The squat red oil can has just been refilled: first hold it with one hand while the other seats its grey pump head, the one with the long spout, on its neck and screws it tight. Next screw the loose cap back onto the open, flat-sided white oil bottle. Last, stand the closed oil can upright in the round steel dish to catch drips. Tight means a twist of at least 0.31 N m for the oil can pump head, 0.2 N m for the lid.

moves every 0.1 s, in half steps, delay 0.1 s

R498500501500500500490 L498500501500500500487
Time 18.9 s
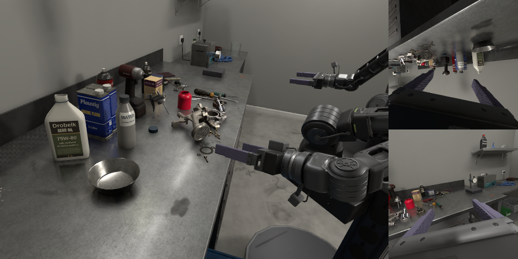C529 R644589576420514558557489581110e724514489 L535590386431523568428469438110e658552370

R495506504500498500500 L495500508499500498500
R488514507499494503500 L488500520
R475528514500486504500 L475498535496502495500
R462542519498480505500 L459498550493504492500
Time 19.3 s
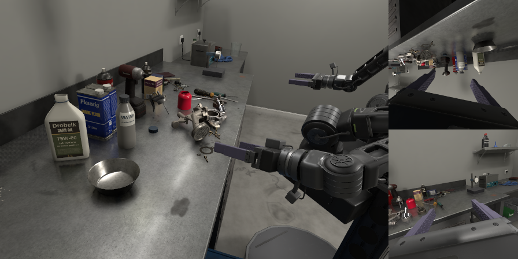C529 R642591577418513555554490583101e723515493 L533590389431525569427469438097e657551370

R452556514497474508500 L445500564491506488500
R444566500497468510500 L435500576491506486500
R446570478497466510500 L430498585489506487500e426458492
R452568454497468510500 L434498590489504489500
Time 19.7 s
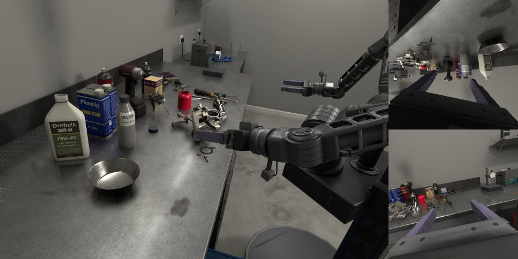C529 R631604578407509536535495593100e716523515 L520590404438536569422472444097e645542369

R462566429499468509500e488560569 L441498593491504488500
R472564410498468507500e516564558 L450500598491504488500
R482562402497470508500e536570550 L458500602492504490500
R490562397497470508500e548580546 L465500605493504492500
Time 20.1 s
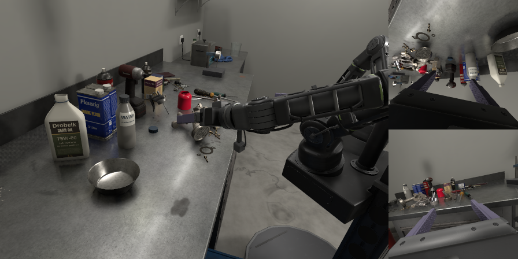C529 R623619562401503512512498599100e713536531 L508590425444546569417476449097e628533370

R496556405498470507500e538576539 L472502607495504491500
R500548416498474505500e530568529 L479506609495504491500
R501538435497480503500e519552521 L487508610493502492500
R501524459499486503500e505532513 L497506610493502492500
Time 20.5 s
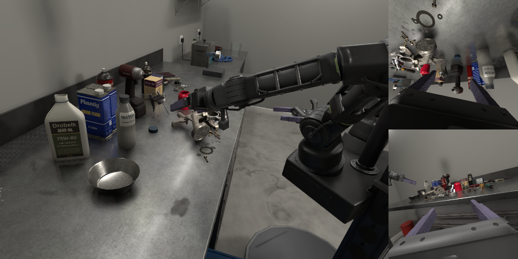C529 R622631542400497492492500600100e722553540 L502591450450554568414479454097e612525377

R501514476501490502500 L505508609492504490500
L514510608492504490500
L524510607492504490500
L532508606494506490500
